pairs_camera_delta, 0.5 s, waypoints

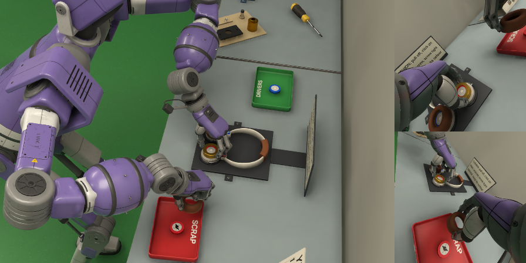R -15 176 1469, -4 68 73, 82 -40 42, 48, tips 14 15 124, 24 78 125, 7 79 125, -10 43 56. L 39 49 1648, -3 68 73, -85 -40 35, 39, tips 15 -21 124, 24 -74 125, 5 -74 125, -10 -41 58. Base. Camera 1274, 3 -68 -73

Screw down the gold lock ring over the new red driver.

R: position x=+0 y=+0 z=+0 rotation rx=-0.1 ry=+0.0 rz=+0.0 grip=-15 thumb thumb_x=+4 thumb_y=+41 thumb_z=-13 index index_x=-2 index_y=-24 index_z=-5 middle middle_x=-1 middle_y=-22 middle_z=-6 ring ring_x=+0 ring_y=+0 ring_z=+0 | L: position x=-1 y=+1 z=+2 rotation rx=-1.5 ry=+29.8 rz=+32.3 grip=-15 thumb thumb_x=+2 thumb_y=-27 thumb_z=-8 index index_x=-1 index_y=+15 index_z=-3 middle middle_x=+1 middle_y=+15 middle_z=-5 ring ring_x=+0 ring_y=-2 ring_z=-2 | base forward=+0 left=+0 turn_left=+0.0
